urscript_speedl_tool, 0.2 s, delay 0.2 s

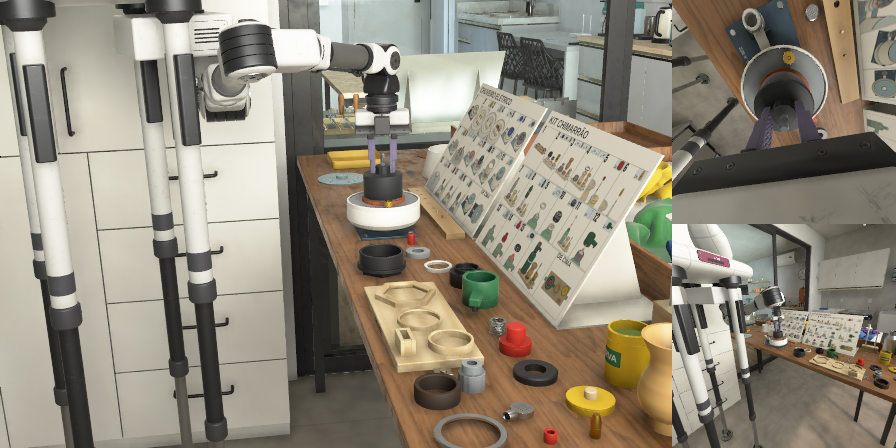R 87 388 1660, 0 100 0, 100 0 -5, 31. Base. Camera 527, -1 29 96, 100 3 0

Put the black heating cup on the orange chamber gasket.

speedl(in_tool([0.000, 0.000, 0.000, 0.00, 0.00, 0.08]), a=5)
rq_move(150)
set_base([0.000, 0.000, 0.00])
